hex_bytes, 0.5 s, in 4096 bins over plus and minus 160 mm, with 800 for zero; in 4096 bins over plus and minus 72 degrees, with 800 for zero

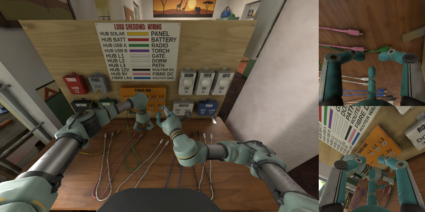R 21 349 431, -31 0 95, 17 98 5, 32, tips 0 -24 147, 21 12 147, -21 12 147. L -104 559 503, 1 100 1, -13 -1 99, 35, tips 0 26 133, 22 -13 133, -22 -13 132. Base. Head 0 36. Camera 608, 0 59 81, 100 0 0

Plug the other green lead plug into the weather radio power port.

80D805800800800800C5580080080080080080080080080071693B8087DA7FC750BF3800800800800800800800800800800800800800800
